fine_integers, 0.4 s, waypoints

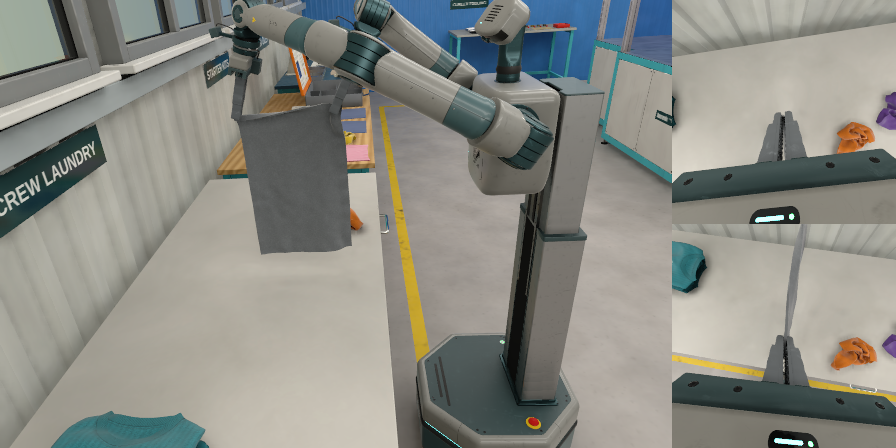R 528 68 1325, 44 10 -89, 5 -100 -9, 4. L 796 73 1327, 30 -6 -95, -2 -100 6, 6. Base. Camera 440 1348 1632, 7 -89 -46, -100 -5 -6
52780,6798,132503,-29674,-377,-6871,370,79649,7262,132665,30423,-102,4662,559,0,0,0

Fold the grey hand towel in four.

52583,6752,131869,-29671,-370,-6825,0,79808,7351,131893,30404,-76,4791,702,-1,12,4
